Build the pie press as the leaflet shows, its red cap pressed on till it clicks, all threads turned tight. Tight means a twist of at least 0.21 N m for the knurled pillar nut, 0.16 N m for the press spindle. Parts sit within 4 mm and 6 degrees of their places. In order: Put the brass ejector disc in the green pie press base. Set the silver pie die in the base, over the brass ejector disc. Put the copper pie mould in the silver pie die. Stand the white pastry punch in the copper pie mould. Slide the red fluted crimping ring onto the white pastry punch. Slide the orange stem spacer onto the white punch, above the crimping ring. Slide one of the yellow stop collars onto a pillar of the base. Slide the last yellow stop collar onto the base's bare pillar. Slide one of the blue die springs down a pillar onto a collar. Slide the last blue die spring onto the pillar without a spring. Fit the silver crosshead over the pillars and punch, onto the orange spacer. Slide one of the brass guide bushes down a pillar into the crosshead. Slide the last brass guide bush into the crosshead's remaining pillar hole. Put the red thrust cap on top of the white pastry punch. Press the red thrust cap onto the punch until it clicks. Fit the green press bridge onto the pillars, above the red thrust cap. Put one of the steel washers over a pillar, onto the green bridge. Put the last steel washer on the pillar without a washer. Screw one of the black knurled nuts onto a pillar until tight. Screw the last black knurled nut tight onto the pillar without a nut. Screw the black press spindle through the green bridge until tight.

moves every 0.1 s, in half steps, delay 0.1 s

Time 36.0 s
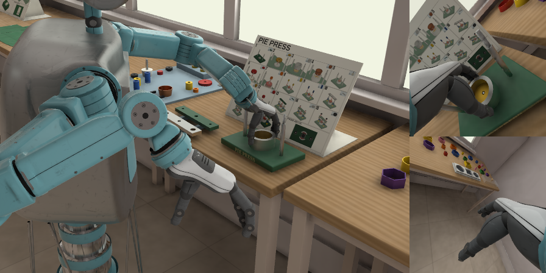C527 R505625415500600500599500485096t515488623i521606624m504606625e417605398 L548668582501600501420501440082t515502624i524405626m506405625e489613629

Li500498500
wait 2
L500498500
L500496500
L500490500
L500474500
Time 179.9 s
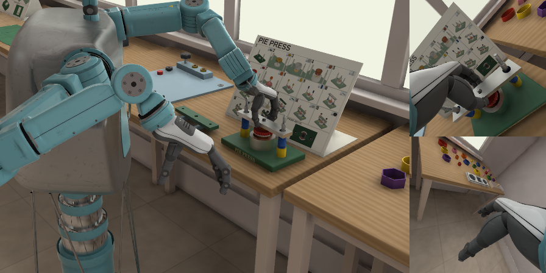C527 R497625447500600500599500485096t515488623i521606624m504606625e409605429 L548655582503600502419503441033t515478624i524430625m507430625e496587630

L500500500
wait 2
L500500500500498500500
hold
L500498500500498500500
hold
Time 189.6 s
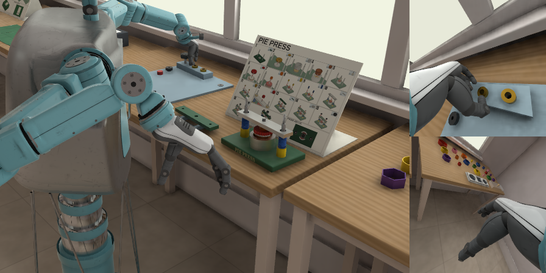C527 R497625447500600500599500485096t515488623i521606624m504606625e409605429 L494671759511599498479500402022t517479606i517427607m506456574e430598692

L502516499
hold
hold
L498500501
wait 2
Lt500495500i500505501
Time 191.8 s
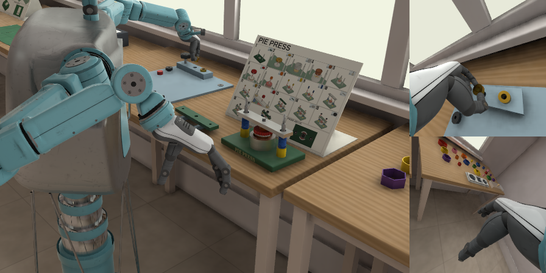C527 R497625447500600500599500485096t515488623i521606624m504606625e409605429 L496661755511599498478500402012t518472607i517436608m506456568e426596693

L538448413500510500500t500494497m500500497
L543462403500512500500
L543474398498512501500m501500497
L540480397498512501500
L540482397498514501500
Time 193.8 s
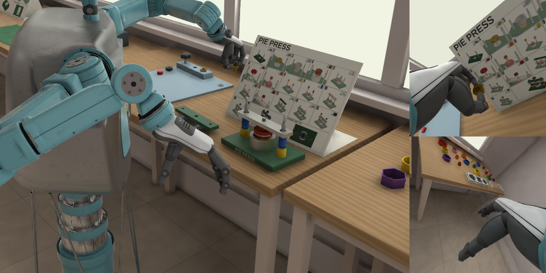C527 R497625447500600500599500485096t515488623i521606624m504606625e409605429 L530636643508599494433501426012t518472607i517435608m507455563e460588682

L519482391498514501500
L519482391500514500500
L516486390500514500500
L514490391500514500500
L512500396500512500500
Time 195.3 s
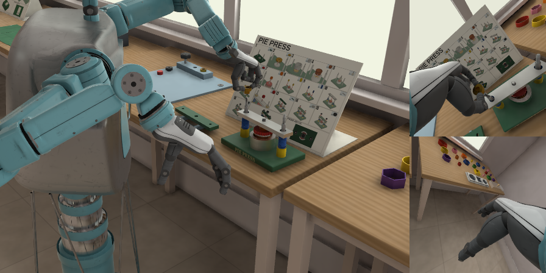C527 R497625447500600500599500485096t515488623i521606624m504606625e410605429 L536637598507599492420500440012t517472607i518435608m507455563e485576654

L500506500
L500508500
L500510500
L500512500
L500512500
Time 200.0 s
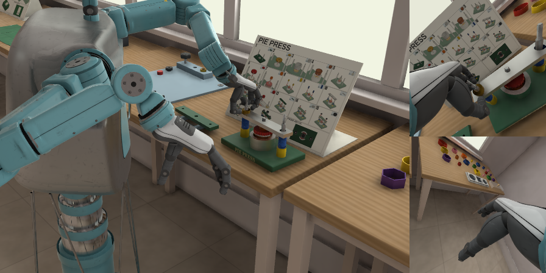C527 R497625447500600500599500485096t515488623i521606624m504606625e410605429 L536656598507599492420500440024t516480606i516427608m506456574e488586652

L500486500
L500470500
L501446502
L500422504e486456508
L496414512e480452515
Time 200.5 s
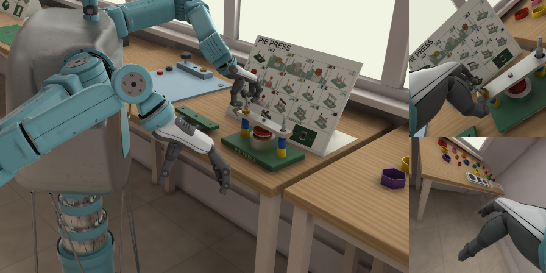C527 R497625447500600500599500485096t515488623i521606624m504606625e409605429 L536645599507599492420500440023t516479606i516427608m506456574e486581654

L493422531500498500500e472458526
L488444555501496502500e462474544
L481464581500494500500e449484560
L477486598500492500500
L476500605500492500500
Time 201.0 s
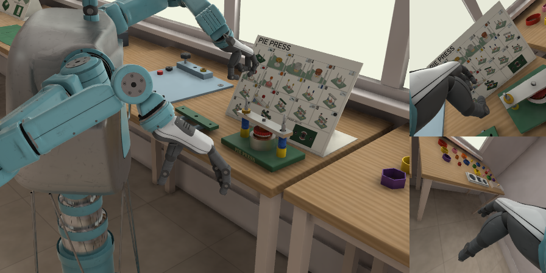C527 R497625447500600500599500485096t515488623i521606624m504606625e409605429 L532632615508599492423501436023t516479606i516427608m506456574e474574667

L476514605501492502500
L476522605501490502500e429526563
L476524605500490500500e426526556
L474524606500490500500e421528551
L474522606500490500500e421530545
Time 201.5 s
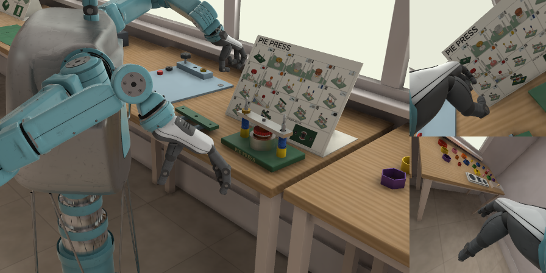C527 R497625447500600500599500485096t515488623i521606624m504606625e409605429 L526637643508599492428500430023t516479606i516427608m506456574e455581684

L476524605500490500500e423530538
L476524605502490499500e426528530
L476522605502490499500e427526523
L476522605500488500500
L476522607500488500500
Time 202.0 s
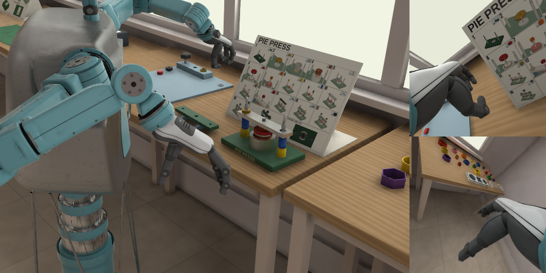C527 R497625447500600500599500485096t515488623i521606624m504606625e409605429 L520643671508599493435500424023t516479606i516427608m506456574e435589691

L476524605501490502500
L476522605500490500500
L476522605500490500500
L474522606502490499500
L476522605502490499500
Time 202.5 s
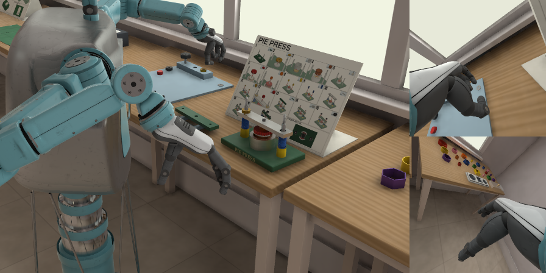C527 R497625447500600500599500485096t515488623i521606624m504606625e409605429 L513649699508599494442500418023t516479606i516427608m506456574e422594693

L476524605500490500500
L476524607500490500500
L476524605502490499500
L476526605502490499500
L477530602500492500500
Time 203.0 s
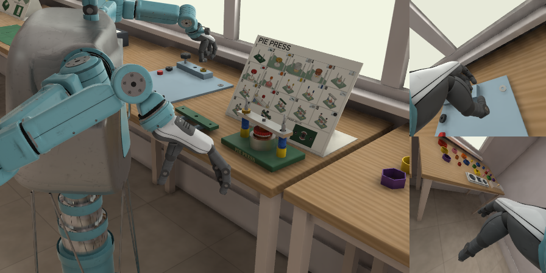C527 R497625447500600500599500485096t515488623i521606624m504606625e409605429 L507655727509599494450500413023t516479606i516427608m506456574e419596693

L478536595500492500500
L481544585502494499500
L484546567502494499500
L490542539e527500502
L496530517
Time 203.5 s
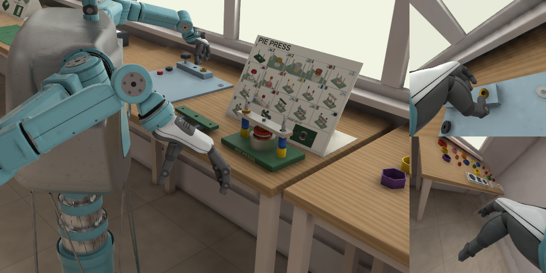C527 R497625447500600500599500485096t515488623i521606624m504606625e409605429 L502666746509599495454499411023t516479606i516427608m506456574e426597693

L500512506
hold
hold
L501512497
L503524497
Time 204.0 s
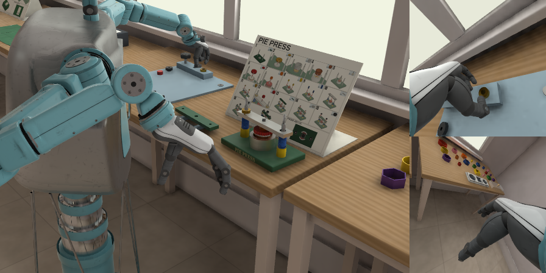C527 R497625447500600500599500485096t515488623i521606624m504606625e409605429 L502668747509599495455500411023t516479606i516427608m506456574e427597693

L503528497
L502522499
L500514500
hold
hold
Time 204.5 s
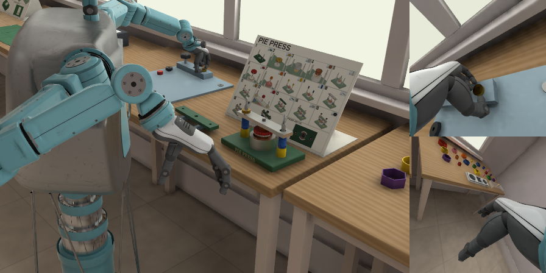C527 R497625447500600500599500485096t515488623i521606624m504606625e409605429 L503673747509599495454500411023t516479606i517427607m506456574e429598692

hold
Lt501495500i501505500
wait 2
Li500505500
Lt500499500i500505500
Lt500498500
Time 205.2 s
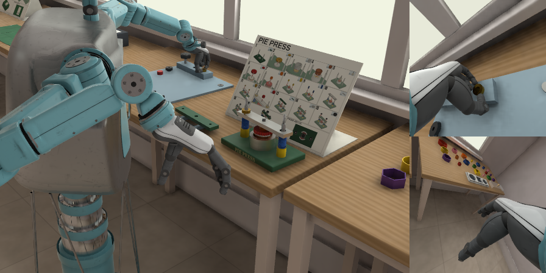C527 R497625447500600500599500485096t515488623i521606624m504606625e409605429 L503673747509599495454500411015t517474606i517433608m506456574e429598692

Lt501500500i500501500
Lt500499499i500502499m500500499
Lt500496498i501504498m500500497
Lt500494498i501506497
L500490500m500500497
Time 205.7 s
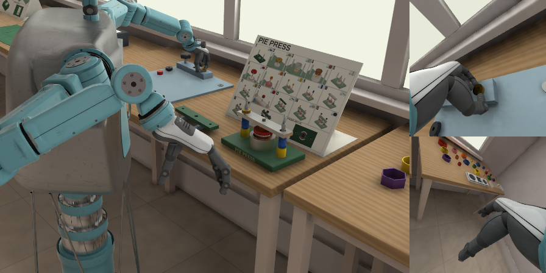C527 R497625447500600500599500485096t515488623i521606624m504606625e409605429 L503673747509599495455500411012t517473606i518435607m506456572e429598692

L501470497t500494498i501508497m500500497
L504450483502502499500m500500497
L507438463502504499500t500494498m500500497
L511438437500506500500m500500497
L516446416498508501500
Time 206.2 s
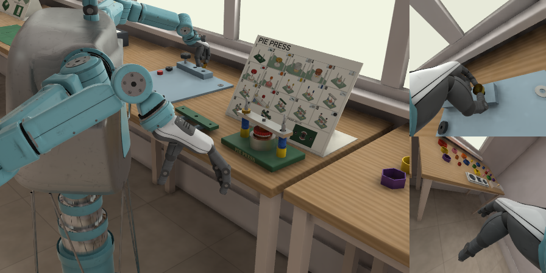C527 R497625447500600500599500485096t515488623i521606624m504606625e409605429 L504663741509599496453501412011t517472606i518435608m506456568e422596693

L519460402498508501500m500500497
L520470395500510500500
L521478392500512500500m500500497
L521482392498512501500
L526484393498512501500
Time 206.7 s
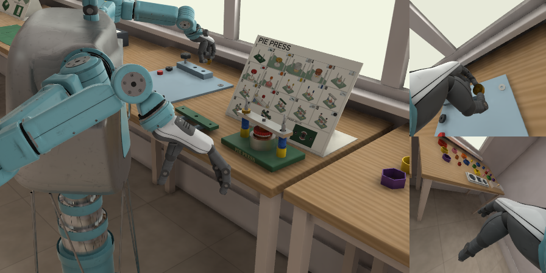C527 R497625447500600500599500485096t515488623i521606624m504606625e409605429 L508654718509599495446501416011t517472606i517435608m506456564e417596693

L526482393498512501500m500499499
L526482393498512501500
L528482394500512500500
L529484396500512500500e549482499
L529484396498514501500e557474496
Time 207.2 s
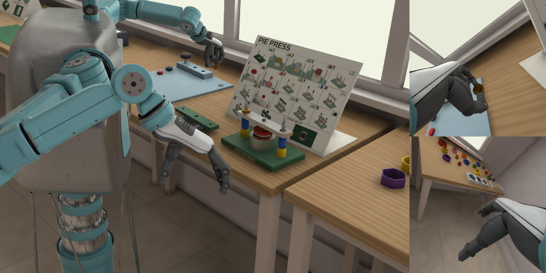C527 R497625447500600500599500485096t515488623i521606624m504606625e409605429 L515649687508599494437501423012t517472606i517435608m506455563e427594693

L529482396498514501500
L531484395500514500500
L533484394500514500500
L533482396498514501500
L533482396498512501500e582472469
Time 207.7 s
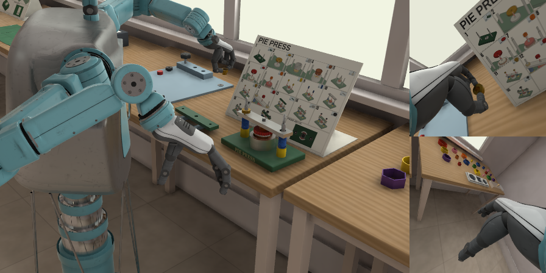C527 R497625447500600500599500485096t515488623i521606624m504606625e409605429 L522645661508599493428501430012t517472606i517435608m506455562e441589690

L536482397500512500500
L536482397500514500500
L536482397500514500500
L539482398498514501500e575476446
L539482398498514501500e572474438
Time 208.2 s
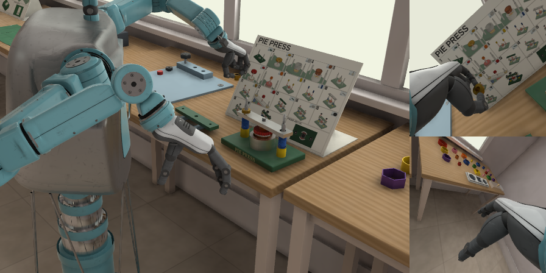C527 R497625447500600500599500485096t515488623i521606624m504606625e410605429 L532640631506600492420500440012t517472606i517435608m506455562e467581676

L541482399500512500500
L541484399500512500500
L541484399499512498500
L543482398499512498500e556488419
L544482400499512498500e548488420
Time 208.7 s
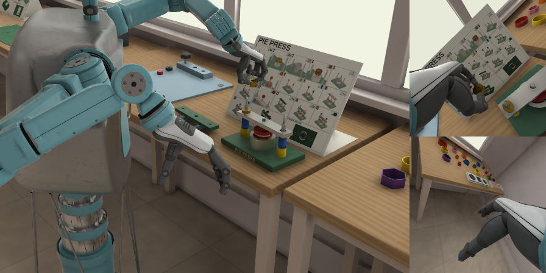C527 R497625447500600500599500485096t515488623i521606624m504606625e410605429 L542636607505600492414500449012t517472606i517435608m506455562e481578661

L546482401499512498500e543492416
L546486401500512500500e539496411
L546488401500512500500
L544498407499510498500
L540510417499508498500
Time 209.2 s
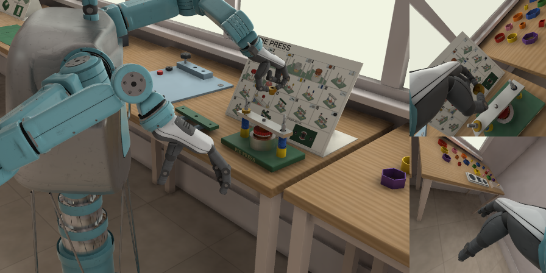C527 R497625447500600500599500485096t515488623i521606624m504606625e409605429 L553632580504600491409500458012t517472606i517435608m506455562e492577638

L531522438499506498500
L518530465
L509524485
L503512497
hold
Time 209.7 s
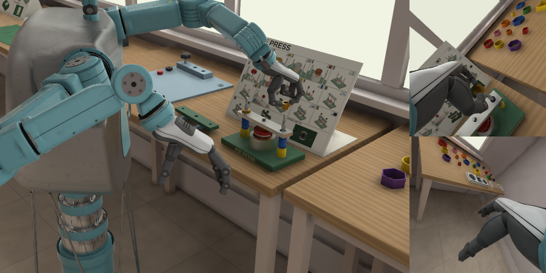C527 R497625447500600500599500485096t515488623i521606624m504606625e409605429 L560637566504600491407500462012t517472606i517435608m506455562e496582623

hold
hold
L501504502
L499510503
L499512503500502500500
L499512503
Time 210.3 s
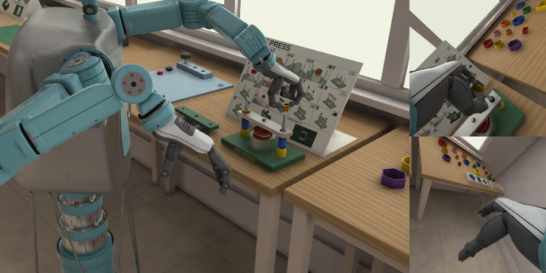C527 R497625447500600500599500485096t515488623i521606624m504606625e409605429 L560639566504599491407500462012t517472606i517435608m506455562e496583624

L500512500
L500512500
L500512500
L500512500
L500510500e501500497
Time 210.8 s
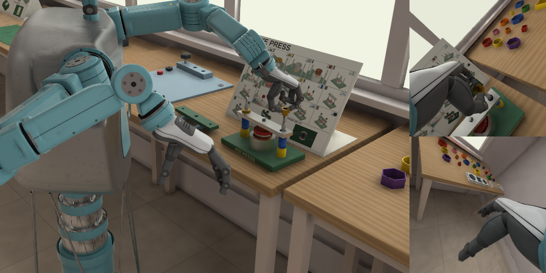C527 R497625447500600500599500485096t515488623i521606624m504606625e409605429 L560642567504599491407500463012t517472606i517435608m506455562e496585624

L500510500e501500497
L500510500e500502500
L500512500e500504500
L500512500
L500512500
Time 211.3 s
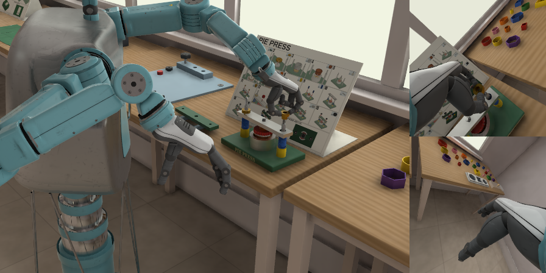C527 R497625447500600500599500485096t515488623i521606624m504606625e409605429 L560645567504599491407500463012t517472606i517435608m506455562e496586624

L500512500
L500512500
L500512500
L500510500
L500510500
